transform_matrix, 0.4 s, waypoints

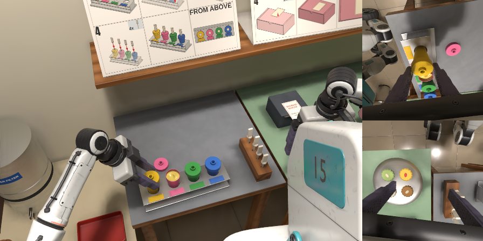R 422 -177 170, 0 0 -100, 0 100 0, 128. L 406 306 120, 8 -47 -88, 98 18 0, 50. Base. Camera -87 225 932, 66 -2 -75, -9 -99 -5
right matrix: -1.000 0.000 0.000 0.422 0.000 1.000 0.000 -0.177 0.000 0.000 -1.000 0.170; gripper: 0.128
left matrix: -0.156 0.984 0.082 0.406 0.867 0.176 -0.466 0.306 -0.473 -0.002 -0.881 0.120; gripper: 0.050
base: 0.000 0.000 0.000

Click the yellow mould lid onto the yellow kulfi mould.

right matrix: -1.000 0.001 0.000 0.422 0.001 1.000 0.000 -0.177 0.000 0.000 -1.000 0.170
left matrix: -0.153 0.984 0.087 0.406 0.864 0.176 -0.472 0.306 -0.480 0.002 -0.877 0.103; gripper: 0.041
